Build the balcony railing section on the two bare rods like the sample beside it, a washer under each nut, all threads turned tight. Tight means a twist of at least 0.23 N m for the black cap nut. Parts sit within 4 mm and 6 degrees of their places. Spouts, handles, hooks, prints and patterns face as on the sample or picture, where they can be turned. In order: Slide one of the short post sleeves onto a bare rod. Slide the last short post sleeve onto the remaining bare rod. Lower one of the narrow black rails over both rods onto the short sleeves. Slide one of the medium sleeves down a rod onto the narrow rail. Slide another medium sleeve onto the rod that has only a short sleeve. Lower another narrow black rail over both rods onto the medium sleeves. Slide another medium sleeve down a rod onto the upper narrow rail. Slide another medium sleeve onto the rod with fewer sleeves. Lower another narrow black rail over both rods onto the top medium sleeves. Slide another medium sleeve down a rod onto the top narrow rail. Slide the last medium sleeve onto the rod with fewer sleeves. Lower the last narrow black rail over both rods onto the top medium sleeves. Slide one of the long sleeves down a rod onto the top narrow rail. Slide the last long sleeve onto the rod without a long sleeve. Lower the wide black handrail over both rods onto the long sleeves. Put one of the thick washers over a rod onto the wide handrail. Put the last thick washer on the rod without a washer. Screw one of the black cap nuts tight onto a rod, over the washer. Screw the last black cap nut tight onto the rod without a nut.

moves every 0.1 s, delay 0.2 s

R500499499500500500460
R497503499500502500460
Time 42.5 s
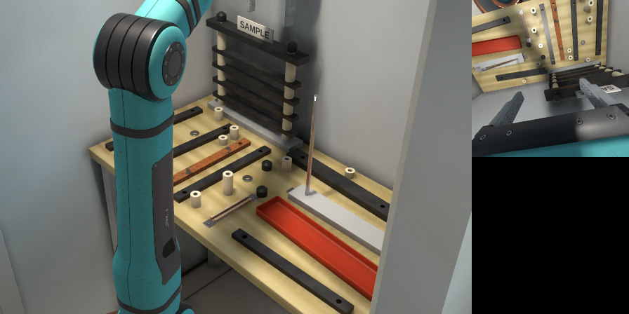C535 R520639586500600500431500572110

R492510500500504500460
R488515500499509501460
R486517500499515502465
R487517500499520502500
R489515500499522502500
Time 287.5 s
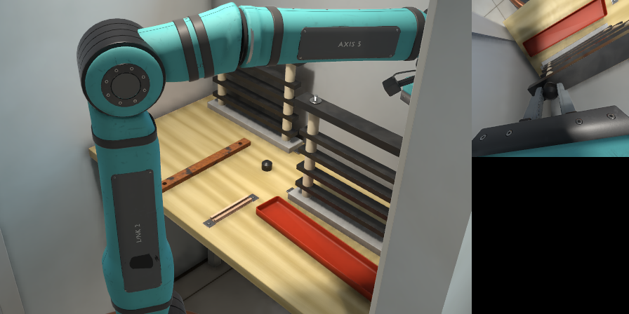C535 R589666491500600500467500594027

R500499500500445500500
R499499500500434500500
R498498500500432500500
R498498500501432500500
R498499499501432500500
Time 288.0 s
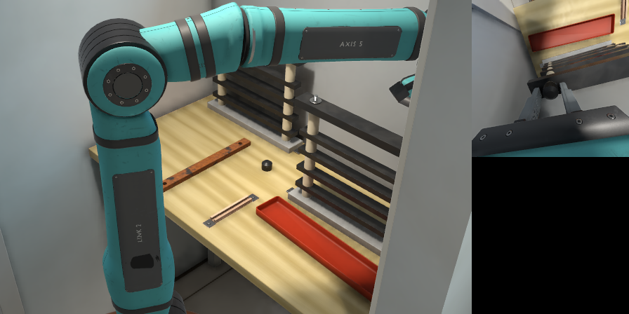C535 R590666491500600500428500569038

R499499499501433500500
R499499500500433500500
R499498500500433500500
R499499500500432500500
R499499500500432500500
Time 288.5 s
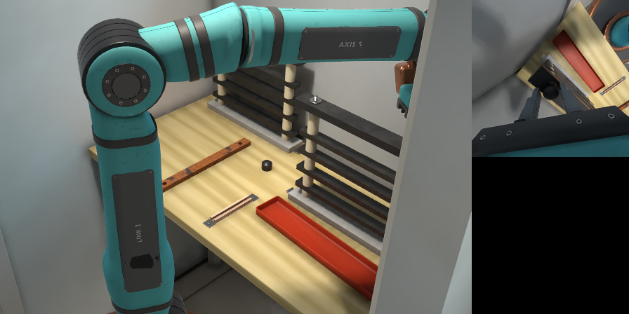C535 R590666491500600500404500472038

R499499500500433500500
R499499500500441500489
R499499500500479500500
R499499500500523500470
R499499500500555500500
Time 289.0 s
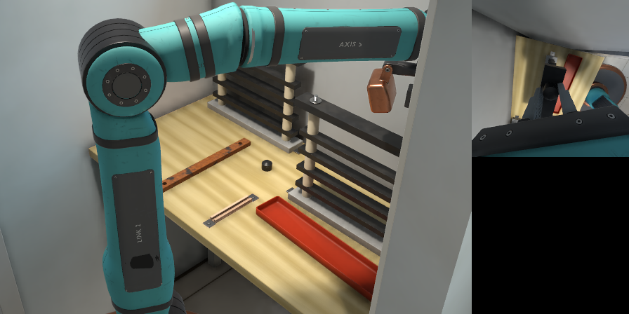C535 R590666491500600500470500404028

R499499500500566500500
R499499500500569500500
R499499500500569500500
R499499500500569500500
R499499500500568500500
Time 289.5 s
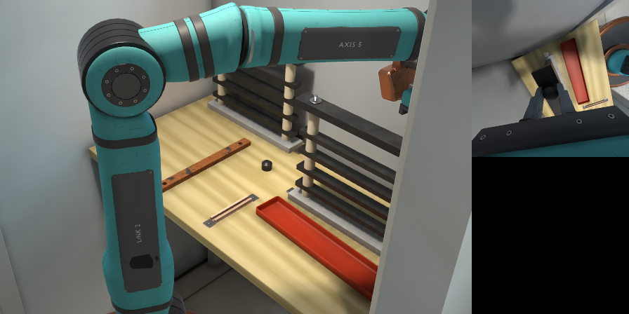C535 R589666491500600500410500456027

R499499500500568500500
R499499501500569500500
R500499501500569500500
R500499501500569500500
R500499500500568500500
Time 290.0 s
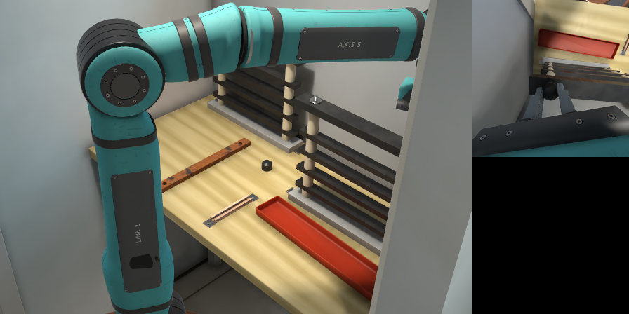C535 R589666491500600500417500556027

R500499500500565500500
R500499500500545500500
R500499500500523500500
hold
hold
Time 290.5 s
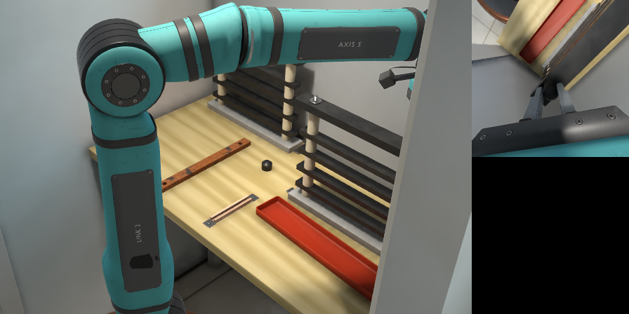C535 R589666491500600500492500600027

hold
R500499500500478500511
R500499500500454500500
R500499500500437500500
R499498500501433500500
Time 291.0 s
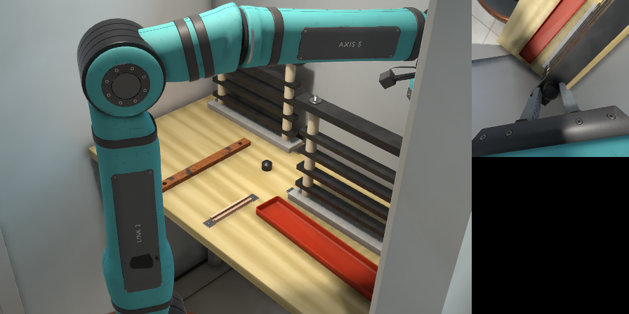C535 R589666491500600500480500598038

R498498500501433500500
R498499499501433500500
R499499499500433499500
R499499499500432499500
R499498500500432500500
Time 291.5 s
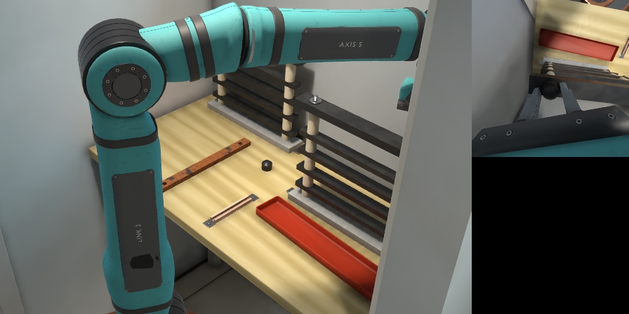C535 R589666491500600500406500534038

R499499500500432500500
R499499500500433500500
R499499500500433500500
R499498500500433500500
R499499500500440500489
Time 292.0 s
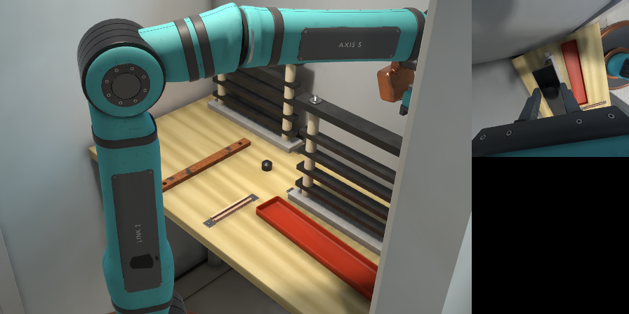C535 R590666491500600500424500435038

R499499500500479500500
R499499500500523500470
R499499500500555500500
R499499500500566500500
R499499500500568500500
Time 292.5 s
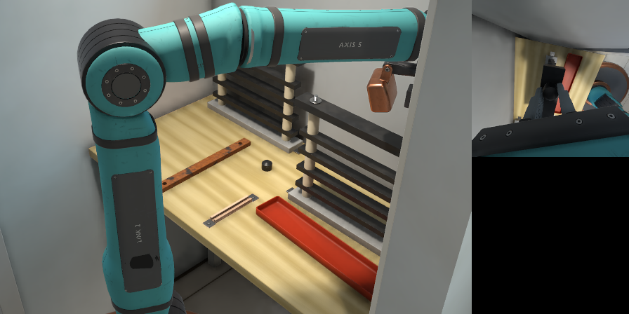C535 R590666491500600500452500412027

R499499500500569500500
R499499500500568500500
R499499501500568500500
R499499501500568500500
R499499501500568500500
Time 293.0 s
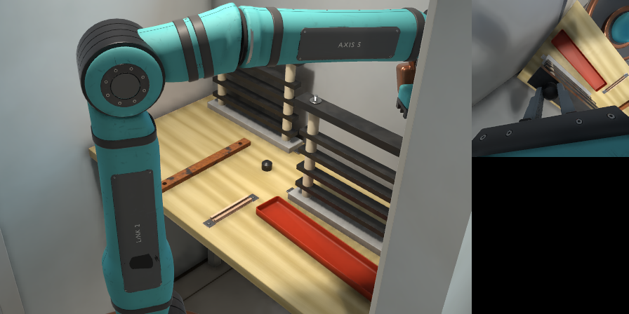C535 R589666491500600500400500497027

R500499501500568500500
R500499501500568500500
R500499500501568500500
R500499500501561500507
R500499500501522500500
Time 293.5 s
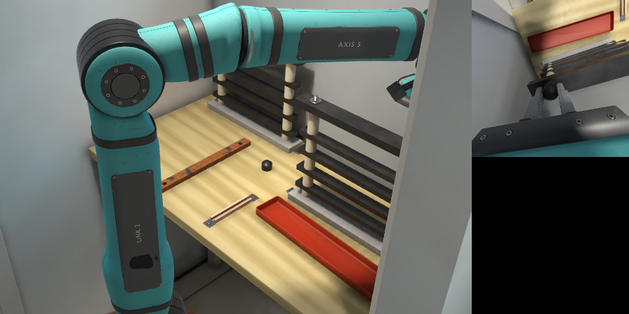C535 R589666491500600500447500585027

R500499500500477500511
R500499500500445500500
R499499500500434500500
R499498500501433500500
R499498500501440500489
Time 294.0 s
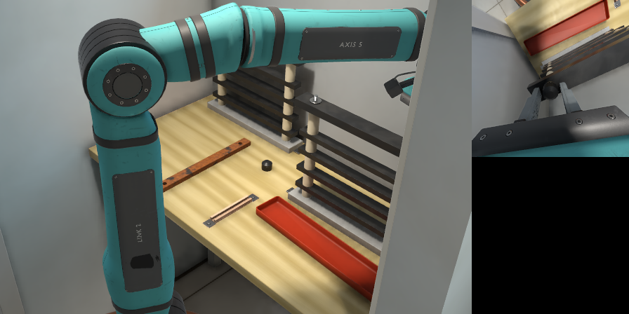C535 R590667491500600500444500583038

R499498500500479500500
R498499500500523500465
R499499499500555500500
R499499499500566500500
R499499499500568500500
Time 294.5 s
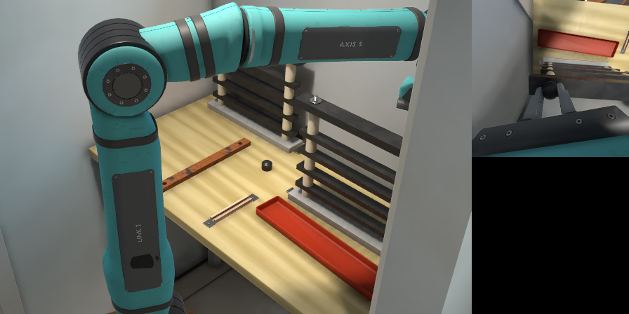C535 R590666491500600500418500557027

R499499499500564500500
R499499499500545500500
hold
hold
hold
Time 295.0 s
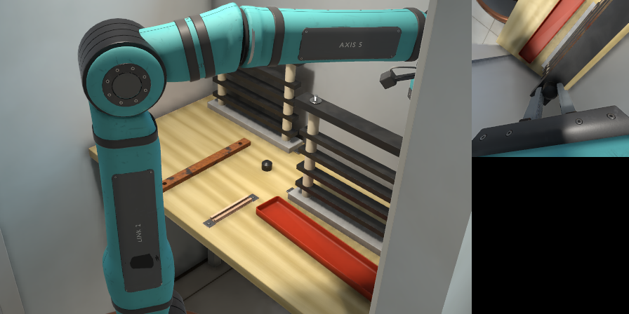C535 R590666491500600500492500600027

hold
R498499500500477500511
R498499500500454500500
R499499500500437499500
R499499500500434499500
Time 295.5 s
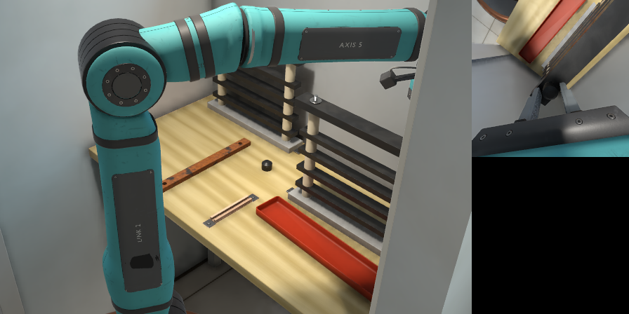C535 R590666491500600500480500598038

R499499500500433500500
R499499500500432500500
R499499500500432500500
R499498500500433500500
R498498499500433500500
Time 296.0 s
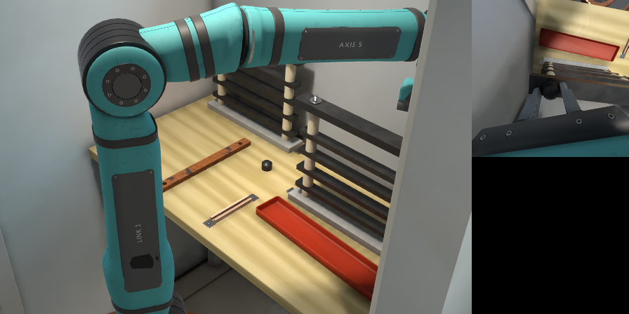C535 R590667491500600500406500533038

R499498500500440500489
R499499500500479500500
R499499500500523500472
R499499500500555500500
R499499500500567500500
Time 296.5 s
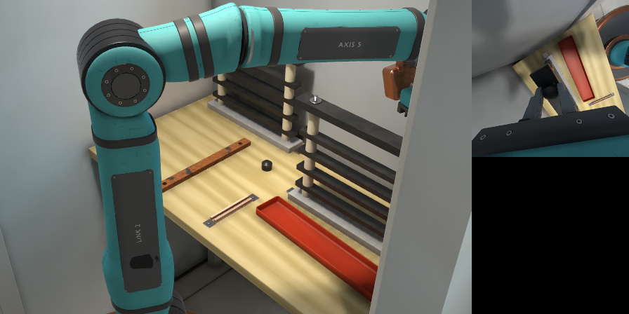C535 R589666491500600500408500461028

R499499500500569500500
R499499500500568500500
R500499500500568500500
R500499500500568500500
R499499500500569499500
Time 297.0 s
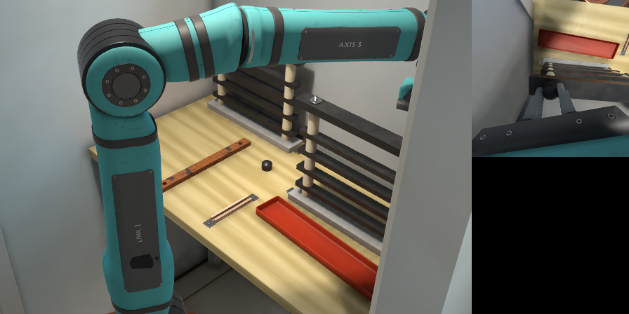C535 R589666491500600500417500556027

R499499500500565499500
R499499499500545500500
R499499500500523500500
hold
hold
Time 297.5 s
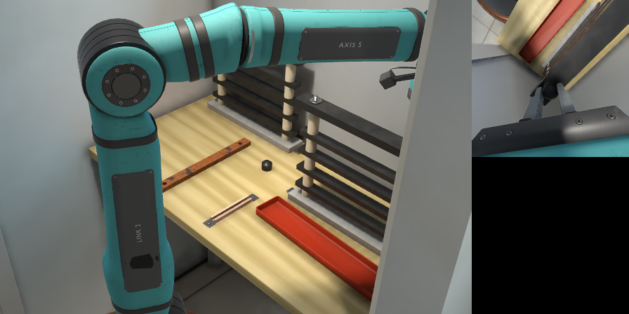C535 R590667491500600500491500600027

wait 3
R498499500
hold
hold
R498499500500501500515
hold
hold
R498498500
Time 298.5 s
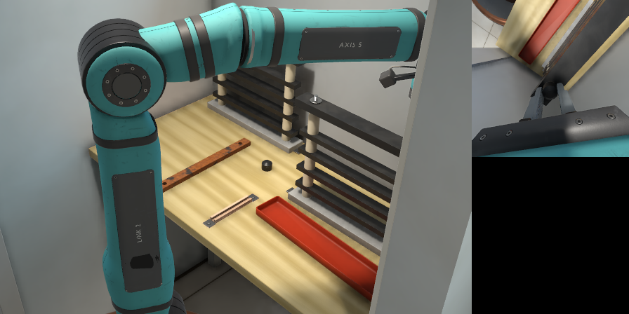C535 R590667491500600500494500600030

hold
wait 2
R499499500500477500496
R499499500500453500500
R499499500500436500500
R499499500500433500500
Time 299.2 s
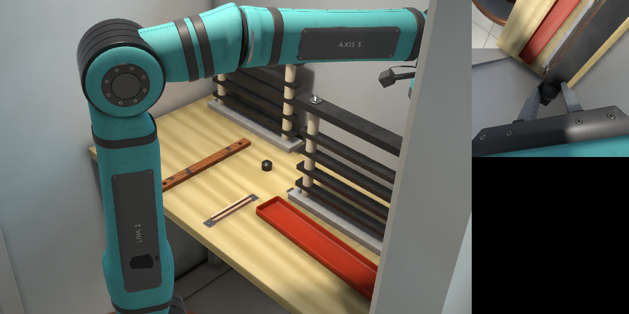C535 R589666491500600500489500599038

R499499500500433500500
R499499500500433500500
R499499500501432500500
R498498500501432500500
R498498499500432500500
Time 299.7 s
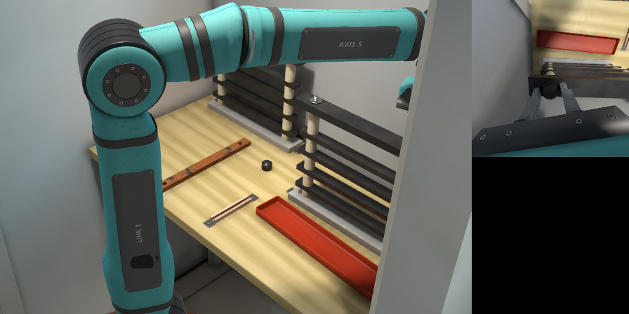C535 R589667491500600500410500544038

R499498499500440500489
R499499500500479500500
R499499500500524500471
R499499500500556500500
R499499500500566500500
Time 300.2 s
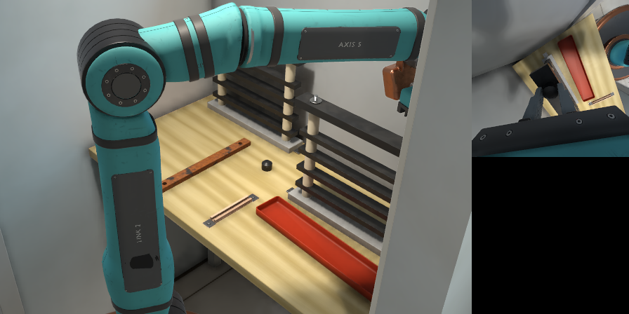C535 R589666491500600500410500457028

R499499500500568500500
R499499500500569500500
R499499500500569500500
R498499500500569500500
R498499500500569500500
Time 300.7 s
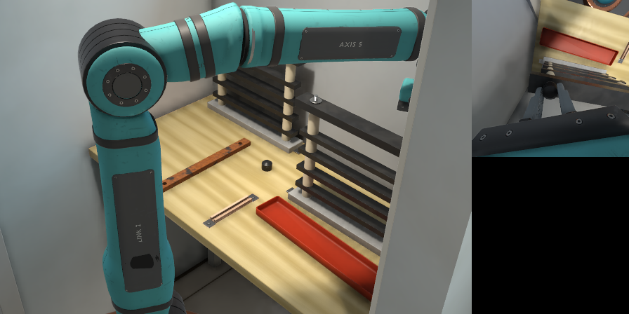C535 R590666491499600500412499547027

R498499500500565500500
R498499500500545500500
R498499500499523500500
hold
R499499500500502500500
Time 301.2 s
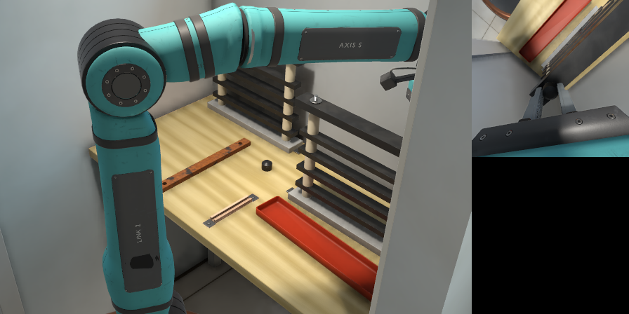C535 R589666491500600501488499599028

hold
hold
R499499500500501500515
hold
hold
hold
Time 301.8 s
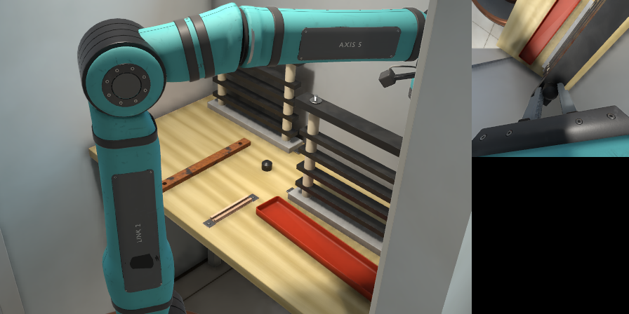C535 R589666491500600500495500600039

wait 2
R491496501500499499500
R482494502
R472491505500497500500
R466491509500494500500
R460491516500488500500
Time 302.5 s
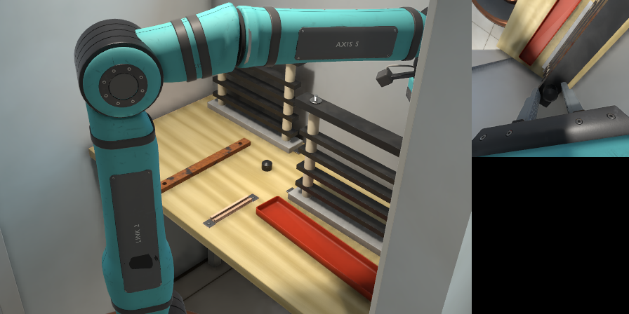C535 R587666491500600500494500600042

R455492521500483500500
R455493525500480500500
R458497527501478500500
R461499528501478500500
R462501529501478501500
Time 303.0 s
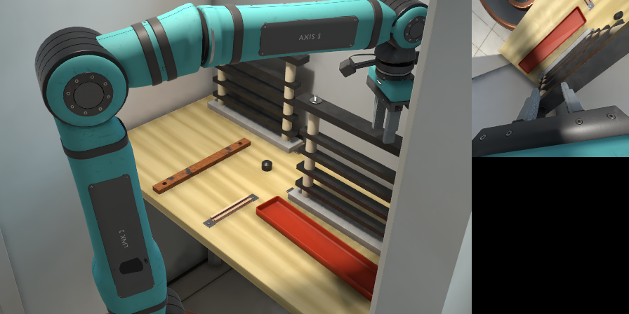C535 R570663498500600500476501597042

R460503531500478501500
R458506532500477501500
R455508533500477500500
R453510534501478500500
R452513536501478500500
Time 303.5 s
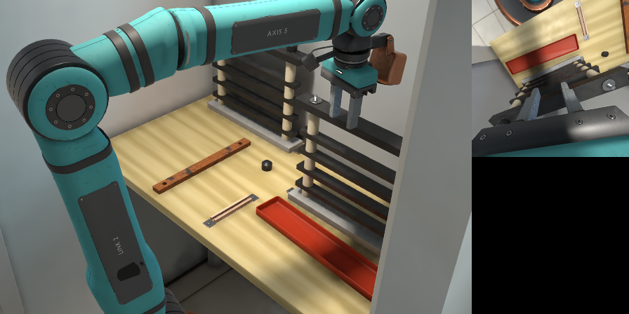C535 R553664512500600499444500583042

R452516537501478501500
R454520539501478501500
R456523540501478501500
R459527541501478500500
R463530541501477500500
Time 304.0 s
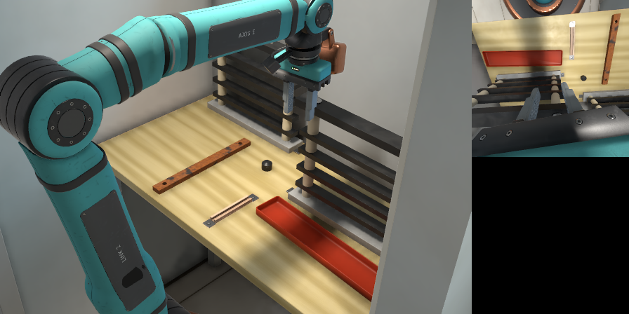C535 R532670528500600500419501559042

R469534542500478501500
R475538542500478501500
R483543542501478501500
R490547541501478501500
R498549540501479500500
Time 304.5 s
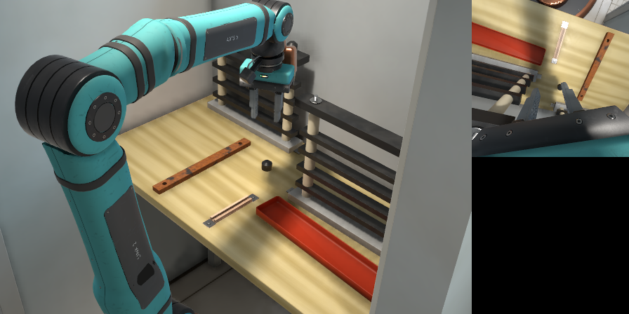C535 R517684546500600499404501528042

R505551539501479500500
R510552536501480500500
R513552532500482500500
R514549527500484500500
R513544522501487500500
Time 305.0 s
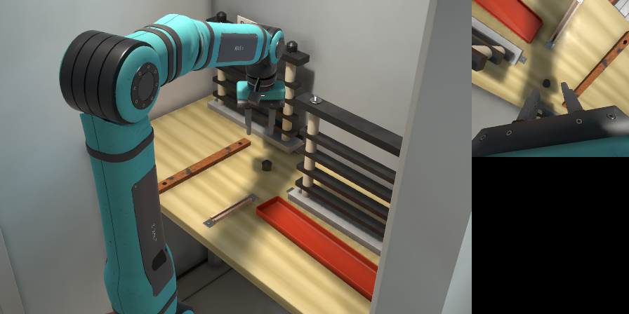C535 R516706564500600500400500495042

R509534514501492500500
R504525506501496500500
R501518501
R500514499
hold
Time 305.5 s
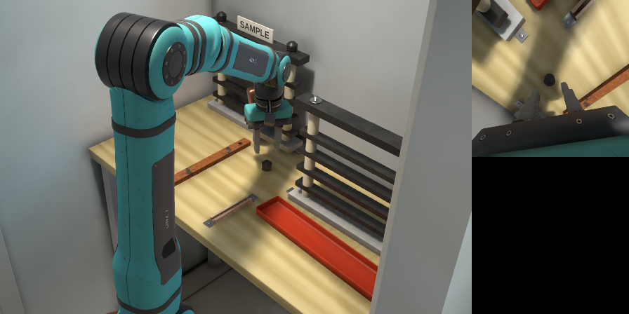C535 R521725573500600500402500478042

R500503499
hold
hold
hold
hold
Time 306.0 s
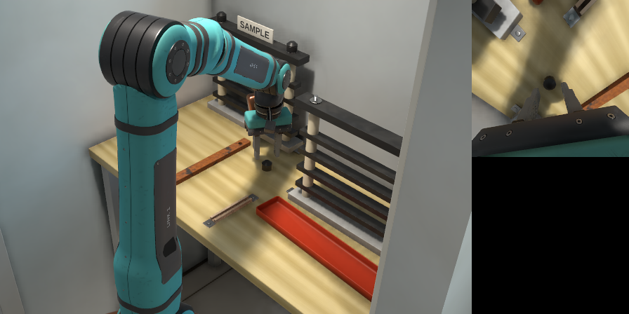C535 R521729573500600500403500478042

hold
R501498499
hold
hold
R500499499
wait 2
R500509499
R500519499
R500524499
R500520499
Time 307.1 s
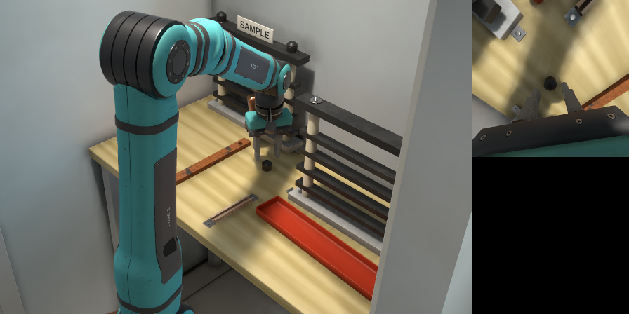C535 R521730573500600500403500478042

R500511499
hold
hold
R500499499500500500460
R500499499500500500460
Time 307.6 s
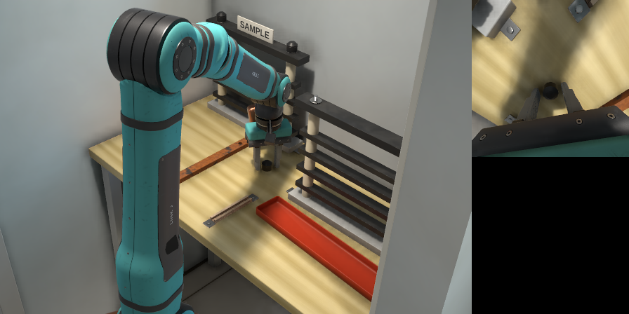C535 R521737573500600500403500478042

R500499499500500500466
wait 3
R500490499
R499479499500498500500
R499463499500495500500
R499451499500491500500
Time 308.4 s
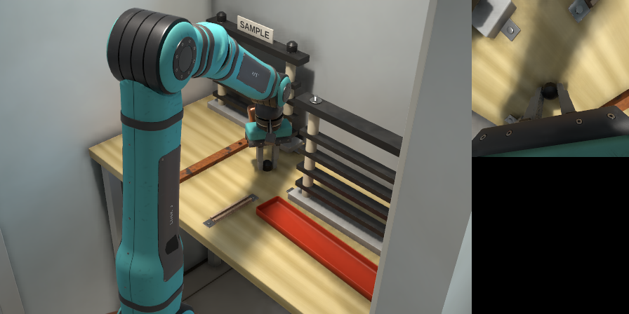C535 R522737573500600500403500478027

R499442497500488500500
R499439496500486500500
R500437494500484500500
R502437493500483500500
R505438489500482500500
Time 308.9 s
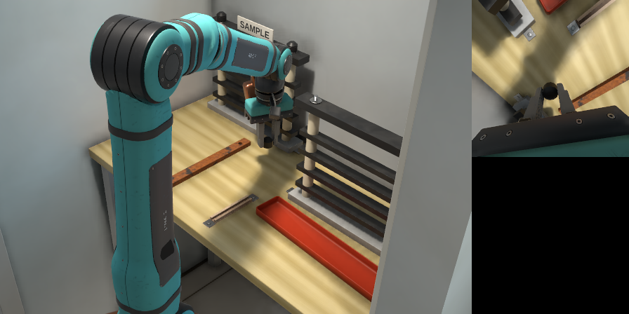C535 R521716572500600500407500464027

R508439486500482500500
R511441482500482500500
R513442479500482500500
R516445475499482500500
R518447472499481500500
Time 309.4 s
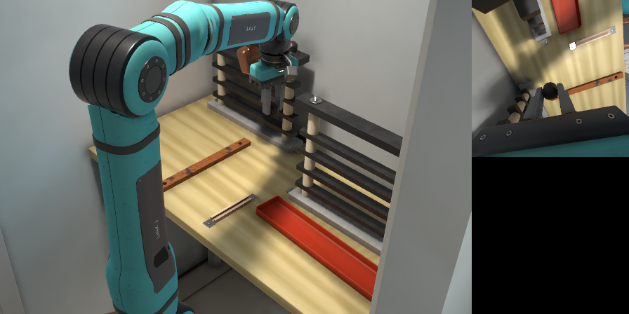C535 R524689568500600501420500440027

R522451468499481500500
R525455465500480500500
R528462461500480500500
R529470458500481499500
R528483461499484499500
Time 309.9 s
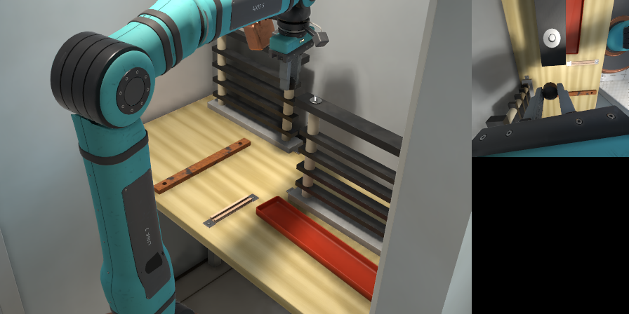C535 R532666555499600500441500419027

R523495467499487499500
R515505479
R507510489
R502508497500499500500
R500504499
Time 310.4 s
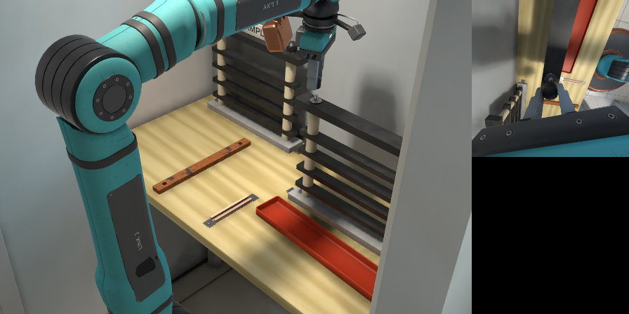C535 R543659540500600500462500408027

hold
hold
hold
R499501500
R498504501
R498506501
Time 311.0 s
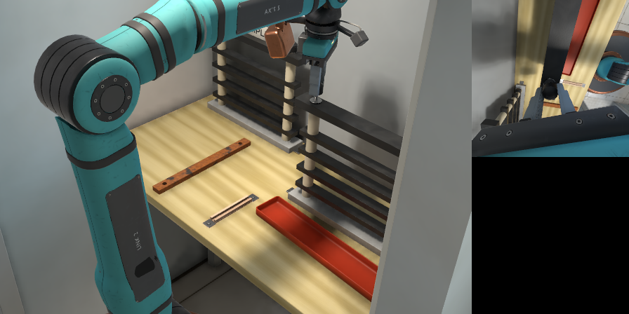C535 R544662539500600500462500407027

R499507500
R499506499
R500507499
hold
hold
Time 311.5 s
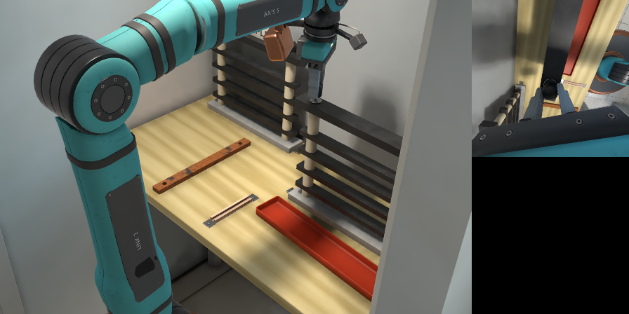C535 R544663540500600501462500407027

R500503499
R500499499
R500498499
hold
R499499499
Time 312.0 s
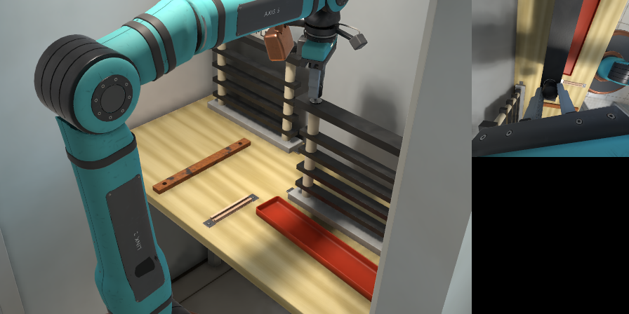C535 R544663540500600500462500407027

R499501499
R500504500
R500505500
R500504499
R499501499
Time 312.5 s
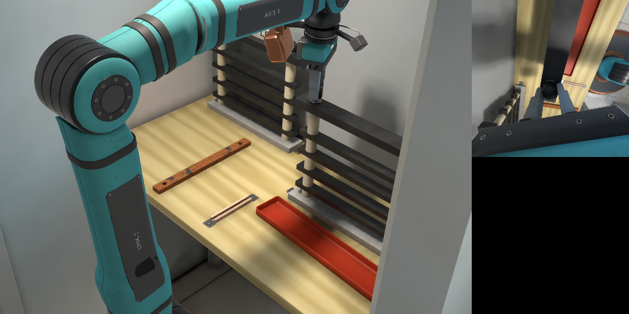C535 R544664539500600500462500407027

hold
hold
R499500500500523500500
R499500500500545500500
R499500500500562500500
R499500500500565500500
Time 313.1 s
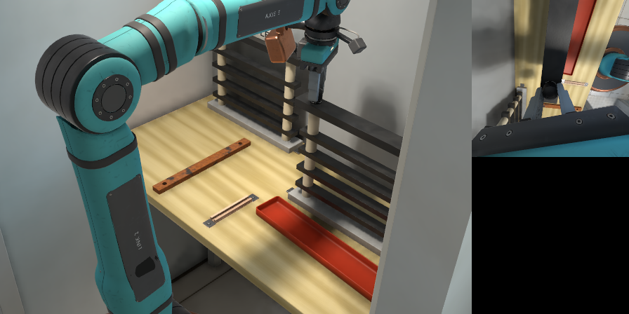C535 R544665539500600500450500414027

R499500500500566500500
R499500500500566500500
R499500500500566500500
R499500500500566500500
R499500500500566500500
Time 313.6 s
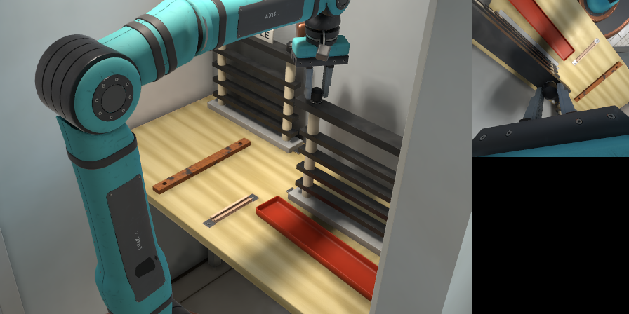C535 R544665540500600500400500496027

R499500500500566500500
R499500500500566500500
R499500500500566500500
R499500500500566500500
R499500500500566500500
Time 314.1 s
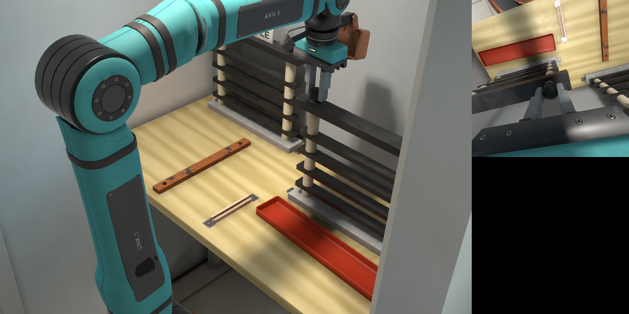C535 R544665539500600500444500583027

R499500500500566500500
R499500500500566500500
R499500500500566500500
R499500500500566500500
R499500500501566500500
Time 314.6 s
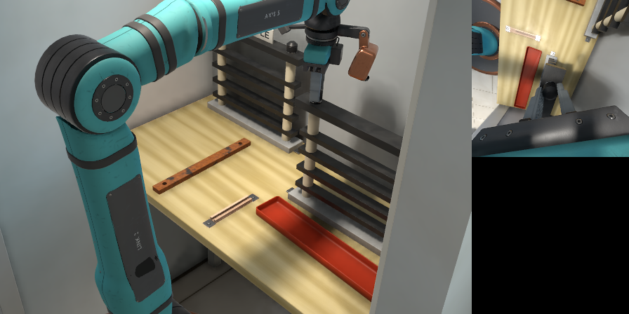C535 R544665539500600500541500591027

R499500500501566500500
R499500500501566500500
R499500500500566500500
R499500500500566500500
R499500500501559500507
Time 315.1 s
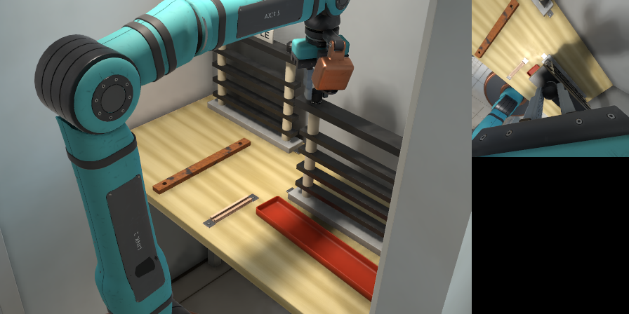C535 R544665539500600500599500513027

R499500500501521500500
R499500500500477500510
R499500500500445500500
R499499499500434500500
R499498499500432500500
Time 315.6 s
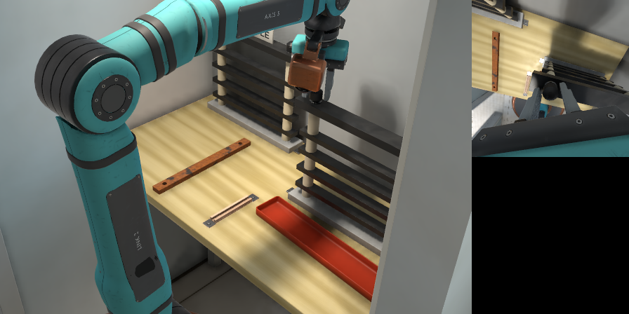C535 R544666539500600500598500478037

R499499499500433500500
R499499499500433500500
R499499499501433500500
R499498499501433500500
R499499499501433499500
